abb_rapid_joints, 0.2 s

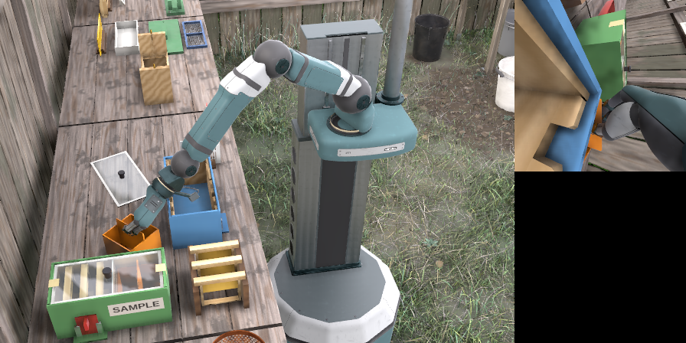R joints 68 49 87 -10 -56, 316 -676 90, -29 -60 -74, 90 -44 0, 0, tips 15 38 125, 21 55 125, 4 52 125. Torso joints 644. Base. Camera 1550 -509 1222, -78 11 -62, 16 99 -1
MoveAbsJ [67.7,48.7,87.3,-9.8,-56.2], vmax, fine, tool0;
g_MoveTo 0.1;
Set_thumb [15.4,38.3,124.9];
Set_index [20.9,55.0,125.5];
Set_middle [4.0,51.8,125.0];
Set_torso [644.2];
Set_base [0.0,0.0,0.0];

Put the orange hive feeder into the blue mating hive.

MoveAbsJ [67.7,48.3,87.4,-9.4,-56.3], vmax, fine, tool0;
g_MoveTo 0.3;
Set_thumb [13.5,46.6,122.3];
Set_index [20.9,48.2,123.5];
Set_middle [4.1,49.9,123.8];
